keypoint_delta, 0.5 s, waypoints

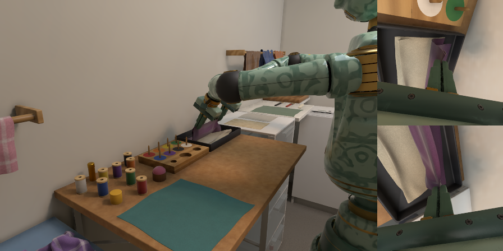R 153 290 1212, -39 87 30, -69 -50 52, 2. L 39 289 1049, -40 86 31, -68 -50 53, 2. Base. Camera 1238, 0 26 96, 100 1 0

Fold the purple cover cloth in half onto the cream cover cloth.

R520525485497498502503502498 L522521486499500496493496500 B500500500
